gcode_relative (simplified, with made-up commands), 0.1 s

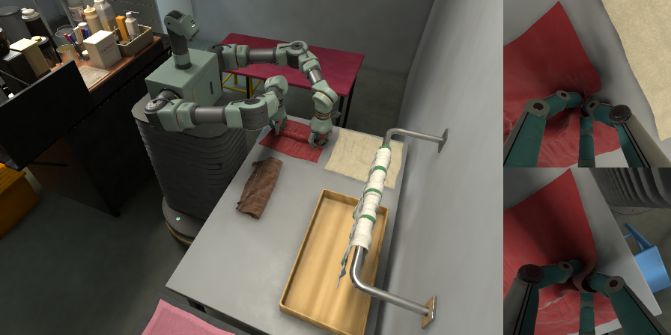R 377 111 792, 0 0 -100, -46 89 0, 15, tips 0 -16 143, -9 -4 141, -19 10 143. L 579 100 794, 0 0 -100, 100 -4 0, 6, tips 0 -1 146, 13 -9 146, -14 -9 146. Base. Camera 779 -950 1769, -31 61 -73, 91 41 -4

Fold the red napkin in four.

T1 G91 G1 X0.6 Y0.0 Z0.0 A0.0 B0.0 C0.0 S15.5
T2 G91 G1 X0.0 Y0.0 Z0.0 A0.0 B0.0 C0.0 S0.0
